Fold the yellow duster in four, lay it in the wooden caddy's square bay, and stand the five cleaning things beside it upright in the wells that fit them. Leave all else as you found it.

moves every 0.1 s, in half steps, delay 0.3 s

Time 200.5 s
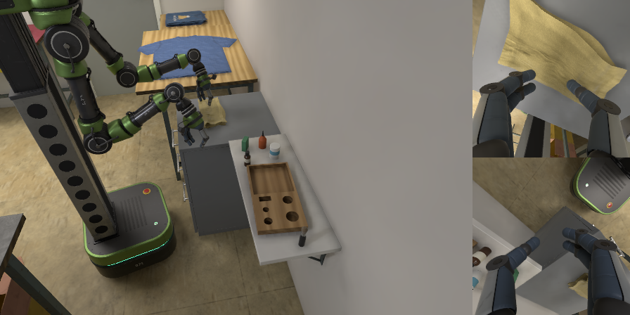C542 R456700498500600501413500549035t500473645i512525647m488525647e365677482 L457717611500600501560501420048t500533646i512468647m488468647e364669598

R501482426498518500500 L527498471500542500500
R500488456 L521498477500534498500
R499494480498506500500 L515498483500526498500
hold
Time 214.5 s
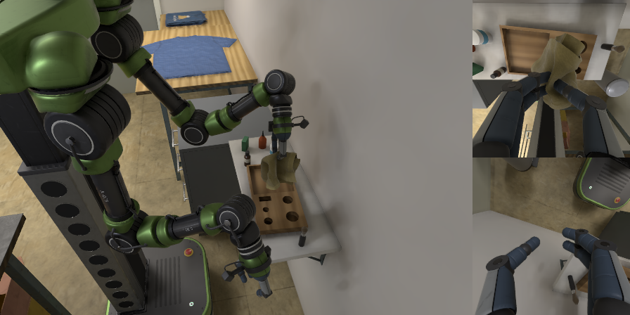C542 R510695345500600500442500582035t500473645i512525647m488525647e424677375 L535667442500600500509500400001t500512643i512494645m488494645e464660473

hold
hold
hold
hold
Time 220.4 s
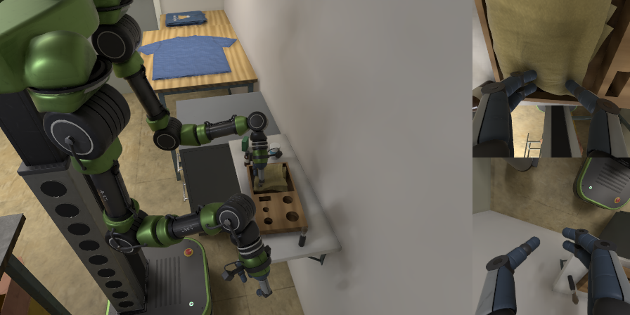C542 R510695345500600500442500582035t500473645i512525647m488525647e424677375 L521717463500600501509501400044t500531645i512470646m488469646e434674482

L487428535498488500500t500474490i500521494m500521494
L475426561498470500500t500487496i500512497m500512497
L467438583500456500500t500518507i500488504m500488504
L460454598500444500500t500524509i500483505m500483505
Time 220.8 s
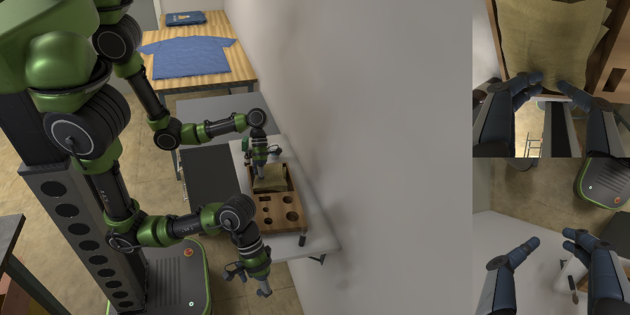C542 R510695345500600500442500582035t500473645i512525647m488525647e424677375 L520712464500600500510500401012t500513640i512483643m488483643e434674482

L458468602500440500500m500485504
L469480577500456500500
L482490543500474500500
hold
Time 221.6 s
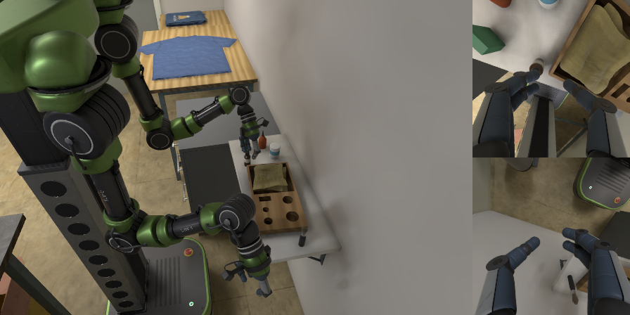C542 R510695345500600500442500582035t500473645i512525647m488525647e424677375 L513701484500600499547499412036t500528645i512474646m488474646e425676485

L496496510500496500500
L491492520500490500500
L484490537500480500500
L478494549500472500500
L480506543502476500500
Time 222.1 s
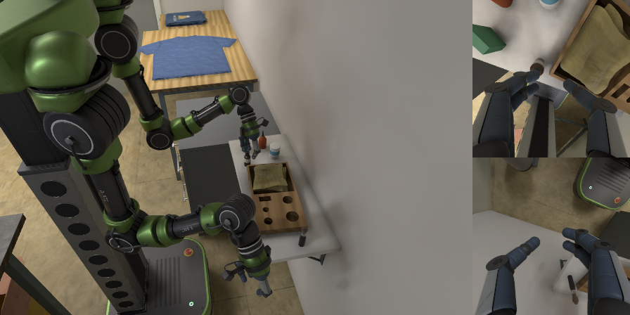C542 R510695345500600500442500582035t500473645i512525647m488525647e424677375 L512701485500600499548499412037t500528645i512474646m488474646e425676485

L485518531
L493518516
L496512506
L498506502500500500500
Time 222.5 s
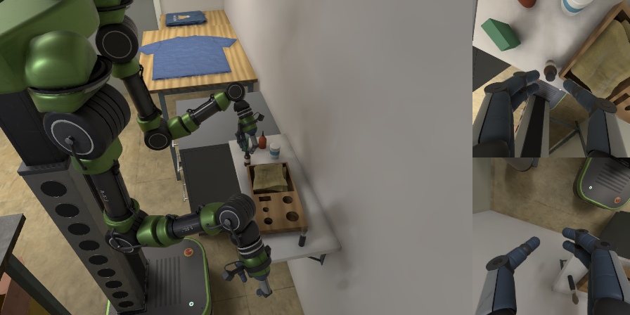C542 R510695345500600500442500582035t500473645i512525647m488525647e424677375 L510700492500600500559500419037t500528645i512474646m488474646e422676486

hold
L498500500
hold
hold
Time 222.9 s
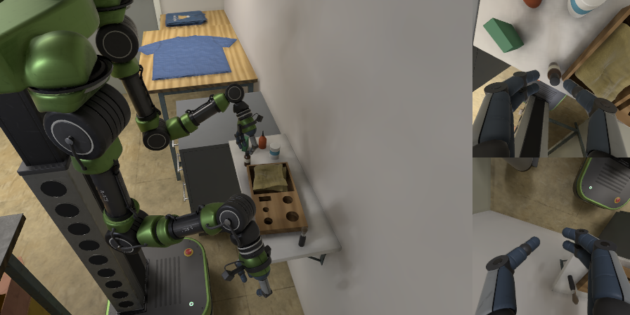C542 R510695345500600500442500582035t500473645i512525647m488525647e424677375 L509703493500600500560500420037t500528645i512474646m488474646e420676486

L500510496t500499500
L500522494
L500542494
L500554496
L498556498
L498546500
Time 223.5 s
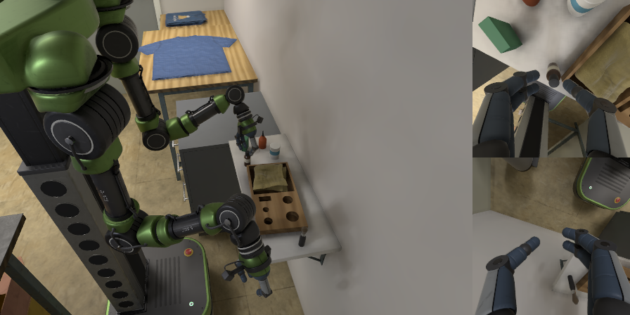C542 R510695345500600500442500582035t500473645i512525647m488525647e424677375 L510705492500600500560500420036t500527645i512474646m488474646e420676485

L498528500
hold
L498504500
hold
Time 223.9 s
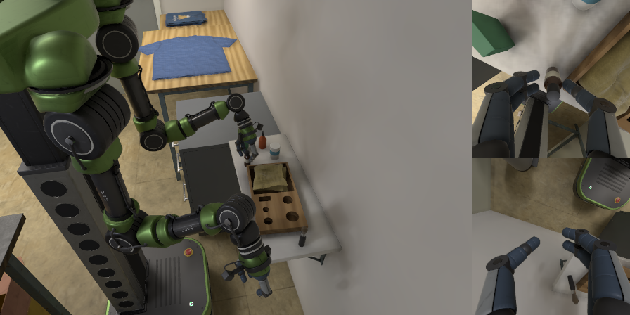C542 R510695345500600500442500582035t500473645i512525647m488525647e424677375 L510713492500600500560500420036t500527645i512474646m488474646e418677485

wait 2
Lt500495500i500504500m500504500
hold
Lt500495500m500504500
Lt500495500i500504500m500504500
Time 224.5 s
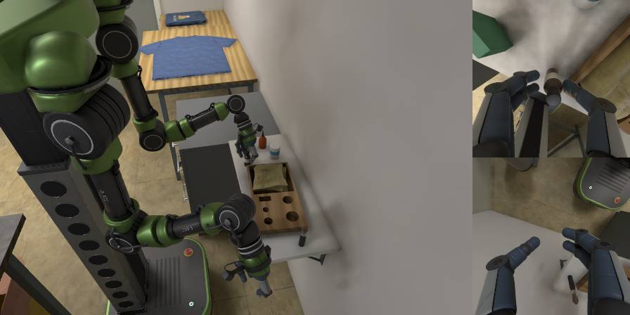C542 R510695345500600500442500582035t500473645i512525647m488525647e424677375 L510714492500600500560500420035t500527645i512474646m488474646e417677485

Lt500495500i500504500m500504500
Lt500495500m500504500
Lt500499500i500504500m500499500
Lt500501500m500499500
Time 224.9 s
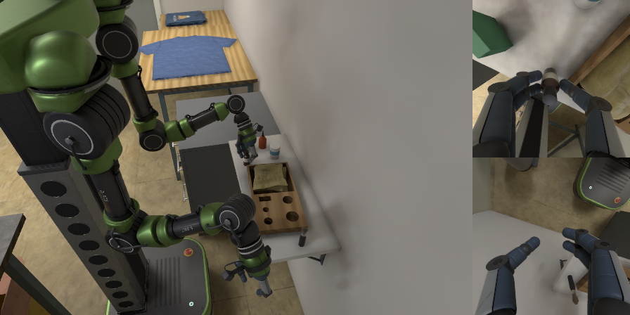C542 R510695345500600500442500582035t500473645i512525647m488525647e424677375 L510714492500600500560500420024t500520645i512479646m488479646e417677485

Lt500496499i500501500m500503500
Lt500490496i500504498m500507498
Lt500489496m500508498
Lt500490496i500506498m500508497
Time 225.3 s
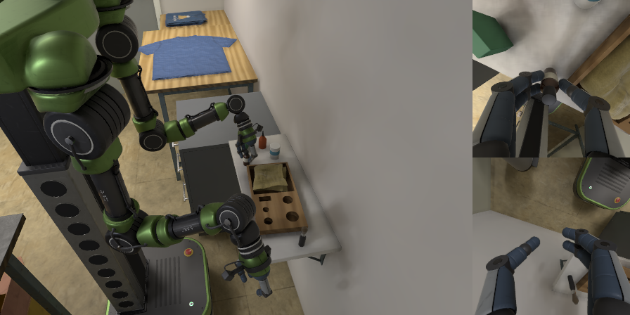C542 R510695345500600500442500582035t500473645i512525647m488525647e424677375 L510714492500600500560500420022t500520646i512481646m488479647e417677485

Li500507498m500509497
Li500508498
Lt500490497m500510497
hold
hold
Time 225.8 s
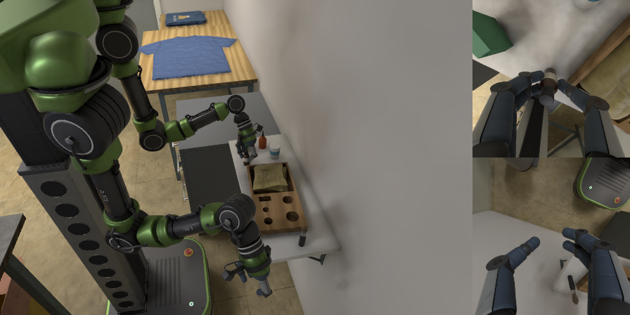C542 R510695345500600500442500582035t500473645i512525647m488525647e424677375 L510714492500600500560500420019t500517645i512481646m488480647e417677485

L498484500
L498468498
L499448482
L498438462
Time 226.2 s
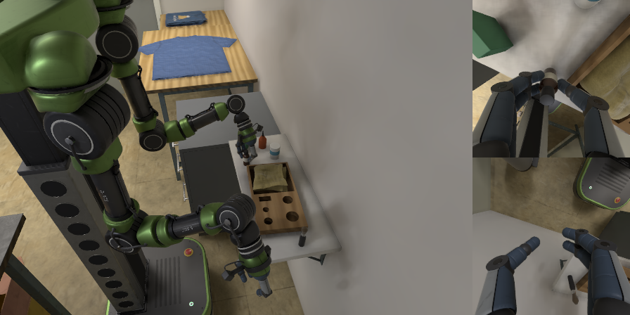C542 R510695345500600500442500582035t500473645i512525647m488525647e424677375 L510714492500600500560500420019t500517645i512481646m488480647e417677485

L495448426
L494466394
L497486372498500498500
L500494362
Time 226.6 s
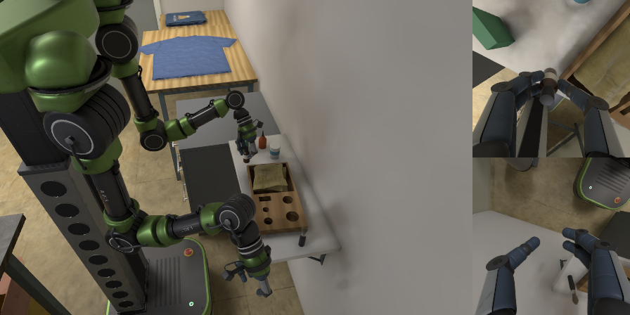C542 R510695345500600500442500582035t500473645i512525647m488525647e424677375 L510707489500600500560500420019t500517645i512481646m488480647e418677485

L506498362i500508497
L512498360498500496500t500488495i500510497m500512496
L518498363t500487495m500513496
L522496363
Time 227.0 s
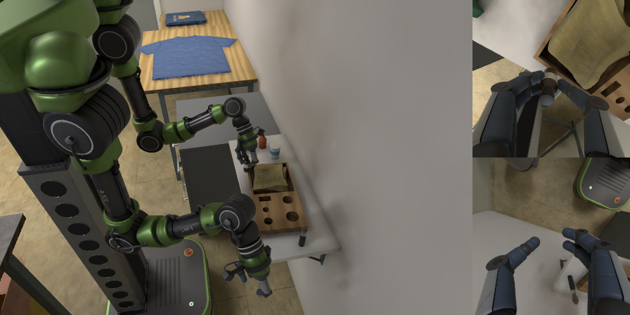C542 R510695345500600500442500582035t500473645i512525647m488525647e424677375 L510704472501600500560500420019t500517645i512481646m488480647e417677483

L528496363496500496500
L534496365
L540496368
L543496370
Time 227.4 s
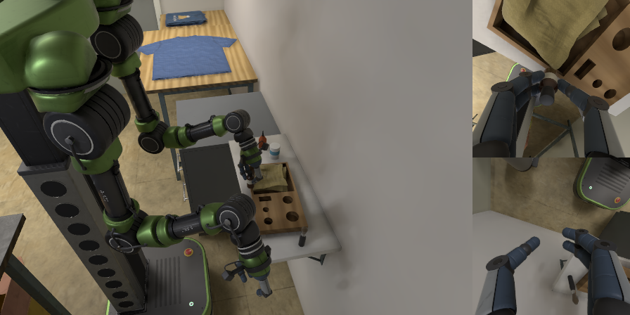C542 R510695345500600500442500582035t500473645i512525647m488525647e424677375 L513704447502600500560499420018t500516645i512482646m488480647e421676481

L545496378498500498500
L545498388498500496500
L536502413
L524508441
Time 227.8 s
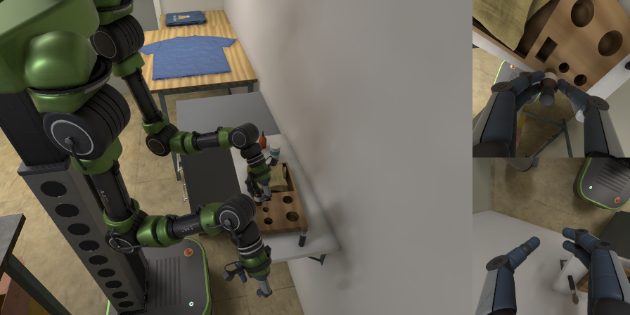C542 R510695345500600500442500582035t500473645i512525647m488525647e424677375 L520704426503600499560497420018t500516645i512482646m488480647e430675475

L513508469
hold
hold
hold
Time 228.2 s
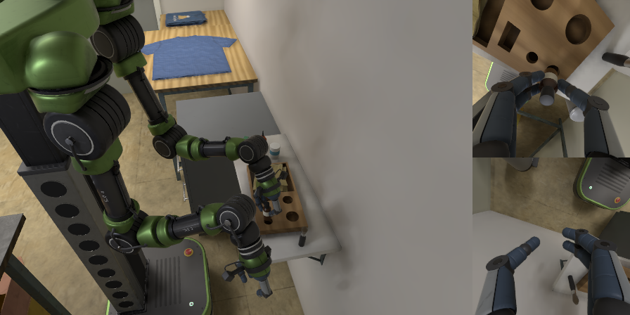C542 R510695345500600500442500582035t500473645i512525647m488525647e424677375 L526704412504600499560497420018t500516645i512482646m488480647e439671468

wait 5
L500498502502500504500i500511496
L500498502504500508500
L502498502505500512500
L504498502505500514500
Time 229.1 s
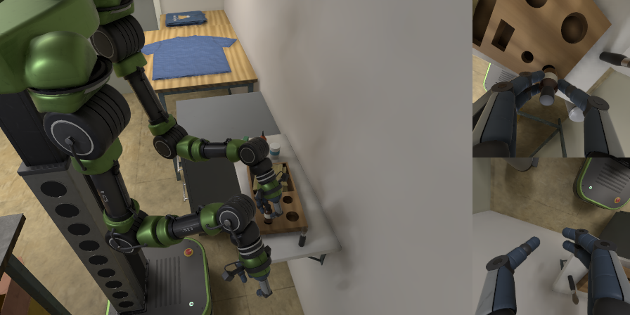C542 R510695345500600500442500582035t500473645i512525647m488525647e424677375 L526705411505600498560496420018t500516645i512482646m488480647e440671467

Lt500490496i500509497m500511496
Lt500492498i500507498m500510497
hold
Lm500509497
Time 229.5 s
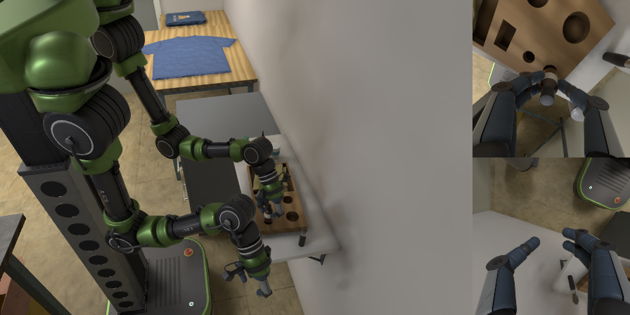C542 R510695345500600500442500582035t500473645i512525647m488525647e424677375 L527705411499600501560501420018t500516645i512482646m488480647e443670465

Lt500491497
hold
hold
hold
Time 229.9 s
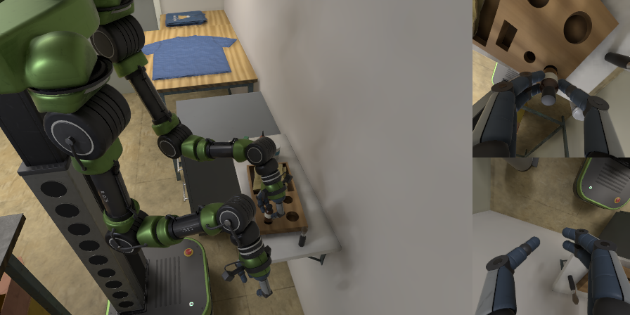C542 R510695345500600500442500582035t500473645i512525647m488525647e424677375 L527705411497600502560503420019t500517646i512482646m488480646e444669465

hold
L498502500
L498506500
L498512500
L498516500
L498518500
L498516500
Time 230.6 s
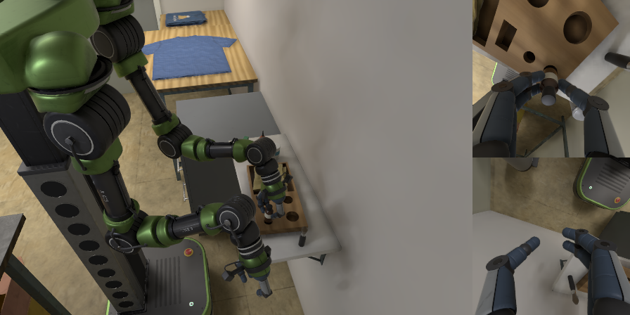C542 R510695345500600500442500582035t500473645i512525647m488525647e424677375 L527705411497600502560503420019t500517646i512482646m488480646e444669465

L498510502
L498504502
hold
hold
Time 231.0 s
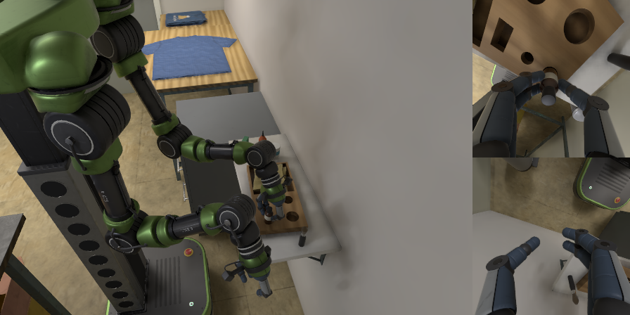C542 R510695345500600500442500582035t500473645i512525647m488525647e424677375 L527708411497600502560503420019t500517646i512482646m488480646e444669465

L498508502
L498518502
L498524502
L498522500
L498514500
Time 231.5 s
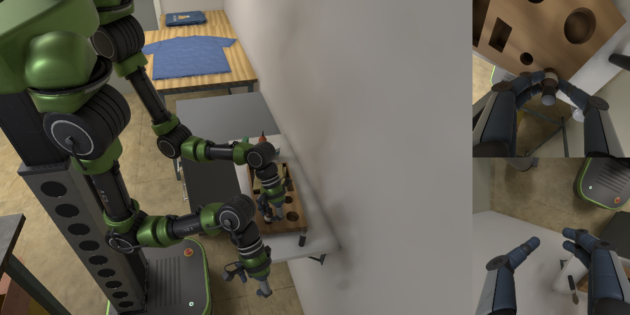C542 R510695345500600500442500582035t500473645i512525647m488525647e424677375 L527709411497600502560503420019t500517646i512482646m488480646e444669465

hold
Lt500490497m500510497
Lt500489496i500508497m500511496
Lt500488495i500509497m500512496
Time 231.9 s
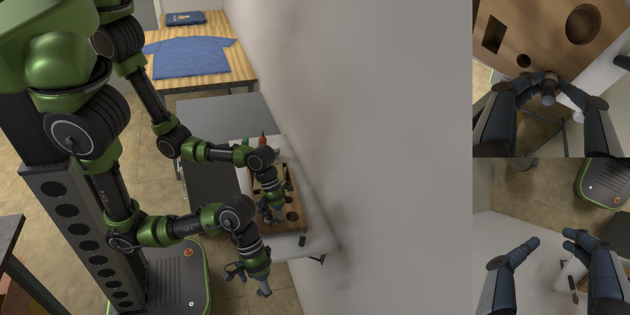C542 R510695345500600500442500582035t500473645i512525647m488525647e424677375 L527712411497600502560503420019t500517645i512482646m488480646e443670465

Lt500487495i500510497m500513496
Lt500494498i500505498m500506498
Lt500501500i500500501m500501500
Lt500502500i500498500m500499500
Lt500503500i500497500m500497500
Lt500504500i500496500m500496500
Lt500508500i500493500m500494500
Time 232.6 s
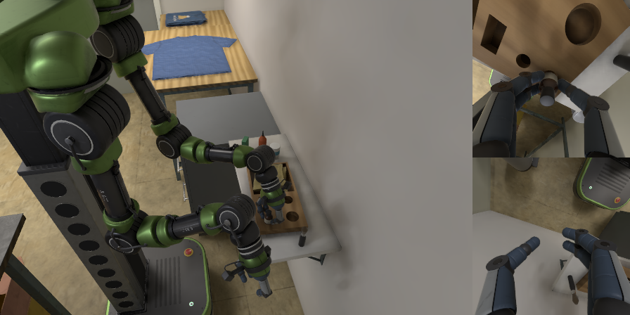C542 R510695345500600500442500582035t500473645i512525647m488525647e424677375 L527713411497600502560503420019t500517645i512481646m488479646e443670465

Li500495500m500496500
Li500497500m500499500
hold
hold
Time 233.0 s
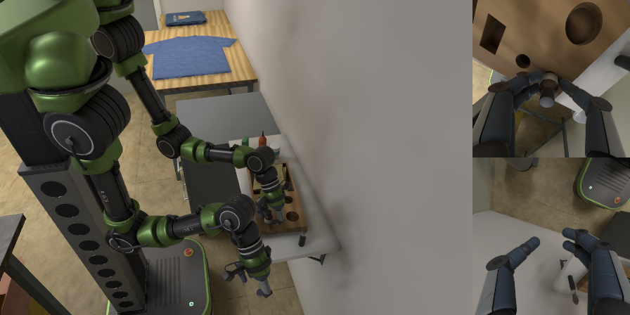C542 R510695345500600500442500582035t500473645i512525647m488525647e424677375 L527713411497600502560503420029t500522645i512477646m488475647e443670465

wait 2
L498484504m500499500
L498466510
L501446532500496500500
L502436560500492500500
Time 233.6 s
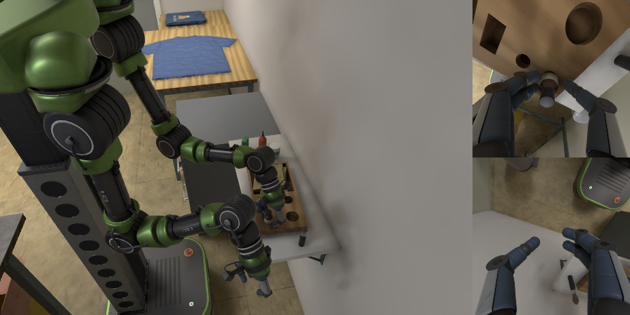C542 R510695345500600500442500582035t500473645i512525647m488525647e424677375 L527713411497600502560503420035t500527645i512474646m488474647e443670465

L500448594500488500500
L499466622500484500500
L496486638500480500500
L496494644500478498500
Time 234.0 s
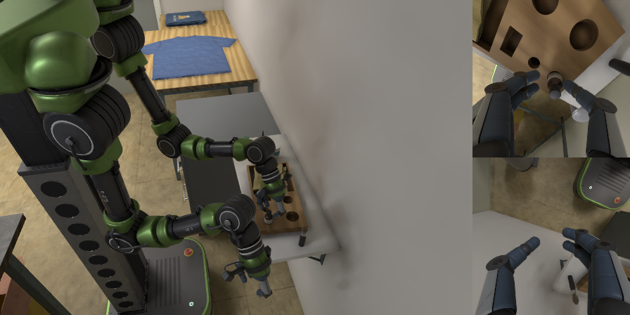C542 R510695345500600500442500582035t500473645i512525647m488525647e424677375 L527705416497600501562503421036t500527645i512474646m488473647e443670466

L492498646500478498500
L488498646502478498500
L484498643502478500500
L482498643502478498500
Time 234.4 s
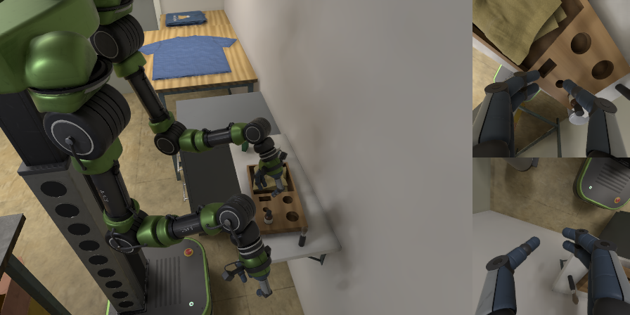C542 R510695345500600500442500582035t500473645i512525647m488525647e424677375 L527702438497600501570502428036t500527645i512474646m488473647e439672474

L478498643500478498500
L474500643500478498500
L470498643500478500500
L466500641502478500500
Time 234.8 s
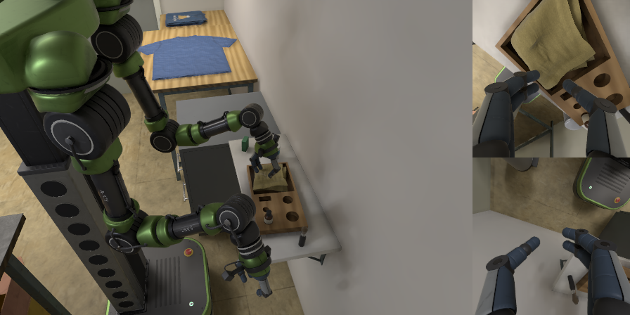C542 R510695345500600500442500582035t500473645i512525647m488525647e424677375 L525702461498600500578502438036t500527645i512474646m488473647e432675480

L462498641502478500500
L458500638502478498500
L456498638500478498500
L452498636500478498500
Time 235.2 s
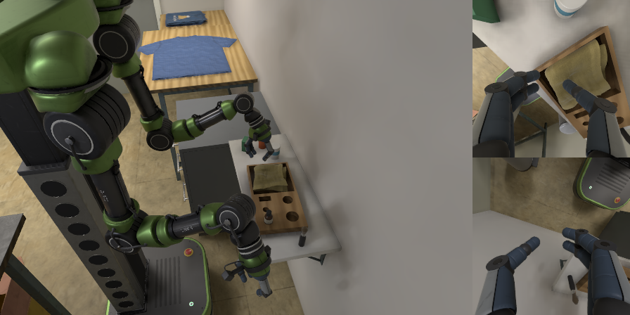C542 R510695345500600500442500582035t500473645i512525647m488525647e424677375 L520702483499600500585501447036t500527645i512474646m488473647e426676484

L451500630500478500500
L453506618502480500500
L464518587502486500500
L476528553502492500500
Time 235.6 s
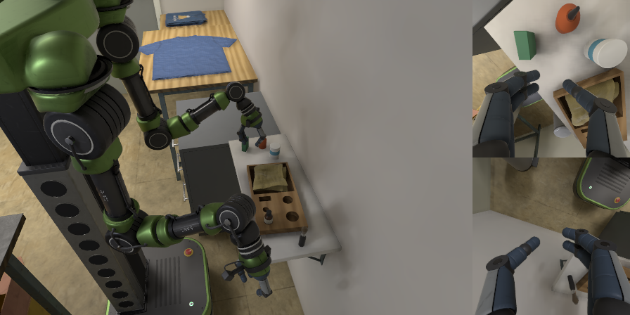C542 R510695345500600500442500582035t500473645i512525647m488525647e424677375 L513702505500600499591500458036t500527645i512474646m488473647e421676486

L487524525
hold
L498504502
hold
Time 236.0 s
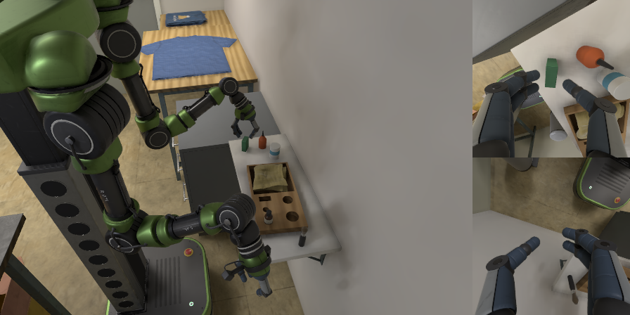C542 R510695345500600500442500582035t500473645i512525647m488525647e424677375 L508705519500600499594500465036t500527645i512474646m488473647e419676487

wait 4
L500510496t500497500i500503500m500504500
L500522494t500498500i500501500m500502500
L500532492t500493498i500505499m500506498
L500534496500498498500t500499500i500501500m500501500
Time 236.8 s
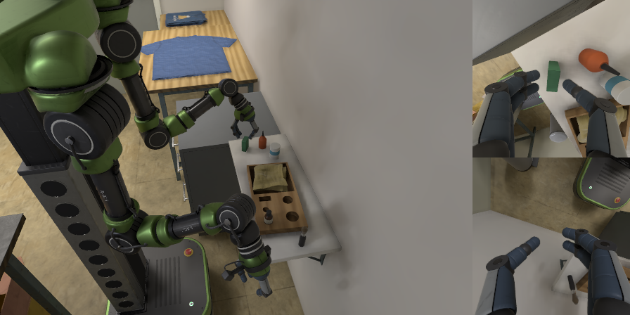C542 R510695345500600500442500582035t500473645i512525647m488525647e424677375 L508706520500600500594500466036t500527645i512474646m488473647e419677487

L498526498t500494499i500505499m500505499
Lt500501501i500500501m500500501
Lt500497500i500503500m500503500
Lt500502501i500499501m500499501
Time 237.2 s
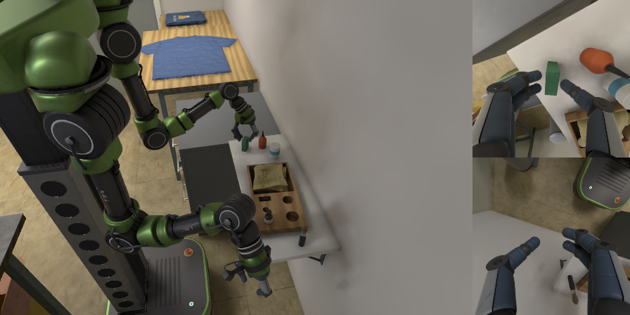C542 R510695345500600500442500582035t500473645i512525647m488525647e424677375 L508710519500600500594500466027t500522644i512477646m488478646e418677486

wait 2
Lt500496500i500505500m500505500
hold
Lt500495500i500505500m500505500
Lt500496500i500505500m500505500
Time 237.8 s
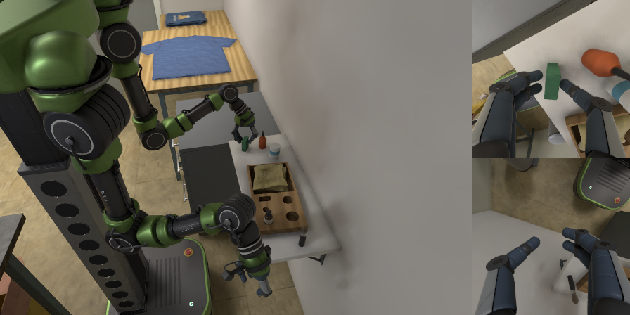C542 R510695345500600500442500582035t500473645i512525647m488525647e424677375 L508712519500600500594500466027t500522645i512478647m488478647e417677486

Lt500501500i500505500m500505500
Lt500495498i500504498m500504498
Lt500489496i500507497m500507497
Lt500483493i500509496m500510496
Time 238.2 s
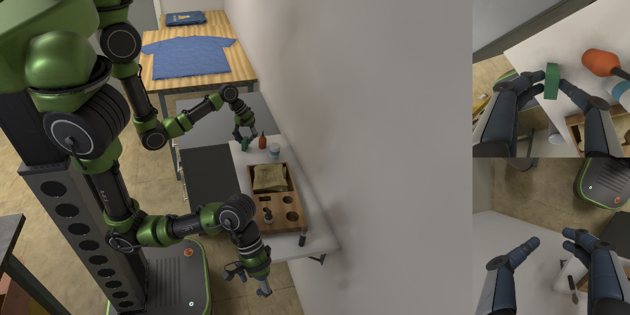C542 R510695345500600500442500582035t500473645i512525647m488525647e424677375 L508712519500600500594500466018t500518646i512483647m488483647e417677486

Lt500485494m500510496
Li500511496m500511496
hold
hold
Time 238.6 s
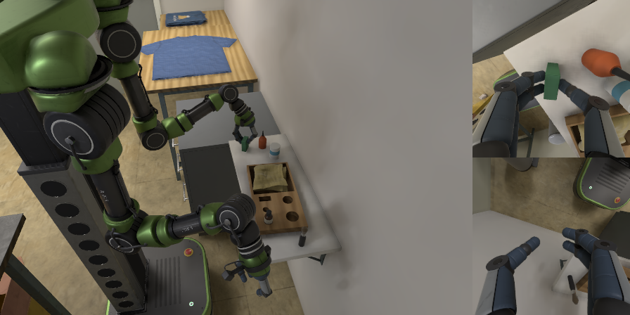C542 R510695345500600500442500582035t500473645i512525647m488525647e424677375 L508713519500600500594500466015t500517645i512484646m488484647e417677486

L498482498
L498466492500502500500
L497444470502510500500
L496434442502520500500
L494440408502534500500
L493456382500544502500
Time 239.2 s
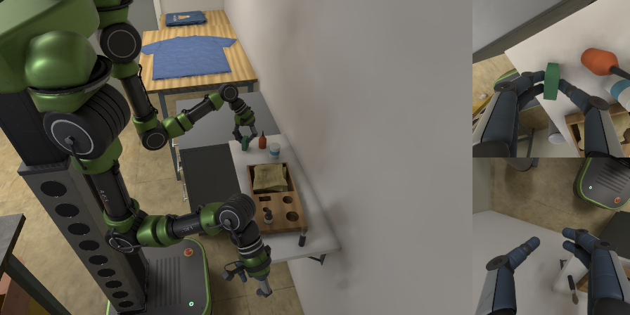C542 R510695345500600500442500582035t500473645i512525647m488525647e424677375 L508711519500600500594500466015t500517645i512484646m488484647e417677486

L496472364500552502500
L500480358500556502500
L508484356500558500500
L514484356500558500500
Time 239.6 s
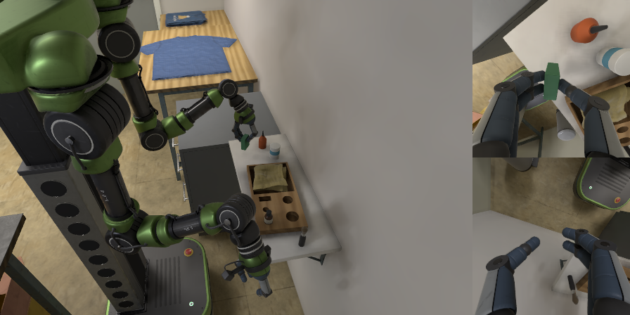C542 R510695345500600500442500582035t500473645i512525647m488525647e424677375 L508702507500600501588500453015t500517645i512484646m488484647e417677485

L522484359500558500500
L528484359500558502500
L536484361500558502500
L542486362500558502500
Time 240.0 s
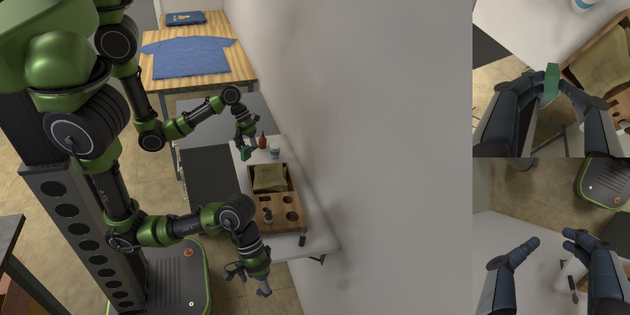C542 R510695345500600500442500582035t500473645i512525647m488525647e424677375 L509699484500600502569502428015t500517645i512484646m488484647e418677484

L548484364500558500500
L552488368500558500500
L551504380500552500500
L546524398500542500500
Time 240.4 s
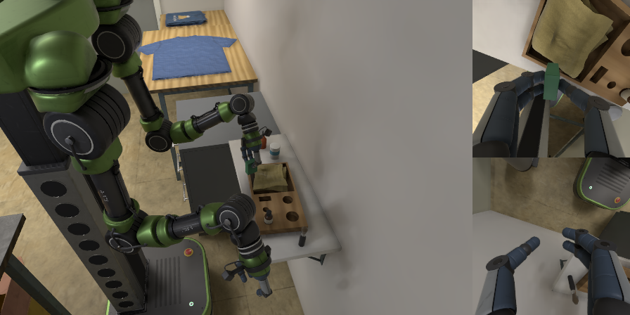C542 R510695345500600500442500582035t500473645i512525647m488525647e424677375 L513697465500600503547503412015t500517645i512484646m488484647e428675482

L533540429498526500500
L518544461498514500500
L507532486
hold
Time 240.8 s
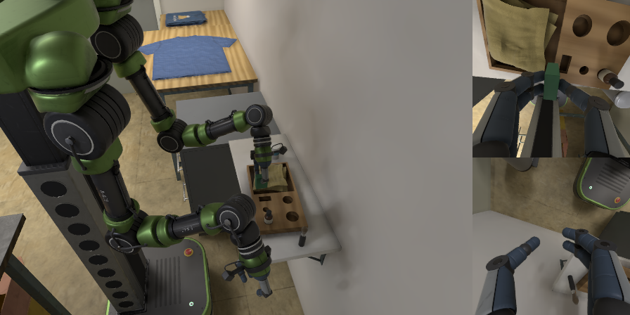C542 R510695345500600500442500582035t500473645i512525647m488525647e424677375 L522696444500600504517504402015t500517645i512484646m488484647e441672476

hold
L498500502
hold
hold
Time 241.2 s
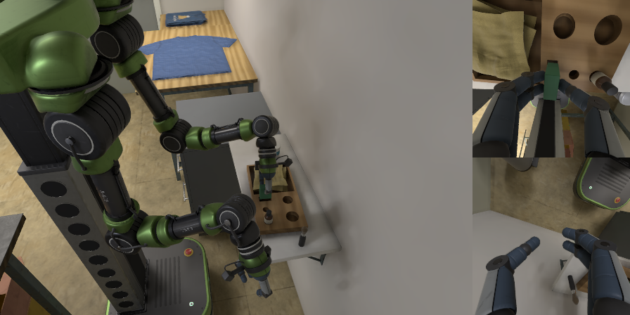C542 R510695345500600500442500582035t500473645i512525647m488525647e424677375 L525703437500600504509503400015t500517645i512484646m488484647e443671474

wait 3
L498502500
L498508502500498500500
L498512502
L496516502
L498516502
